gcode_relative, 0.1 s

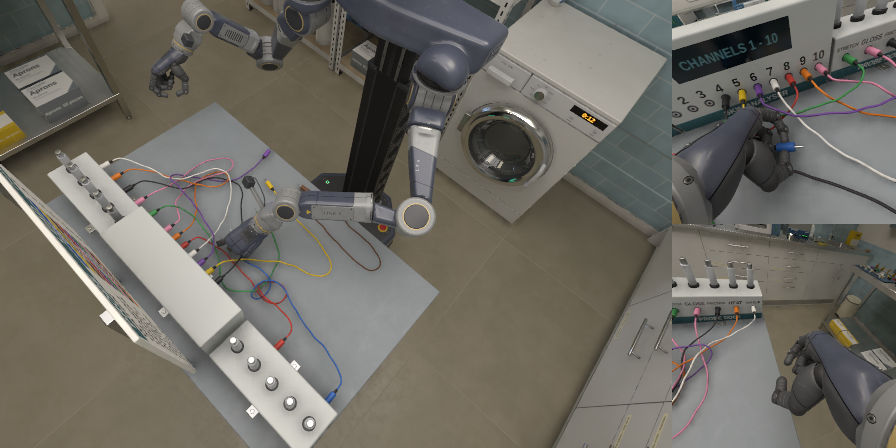R 442 -399 131, 24 35 -91, 82 -58 0, 10, tips 17 29 107, 17 65 108, 7 44 74, -10 41 66, -21 39 60. L 592 21 11, 0 -42 -91, -100 0 0, 0, tips 16 -34 106, 24 -56 108, 6 -44 66, -10 -40 58, -21 -40 53. Base. Camera 801 469 982, -41 -25 -88, -67 73 10

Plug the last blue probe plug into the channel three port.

T1 G91 G1 X0.0 Y0.0 Z0.0 A0.0 B0.0 C0.0 S10.3
T2 G91 G1 X-2.8 Y5.9 Z5.3 A-0.3 B0.8 C3.6 S0.0
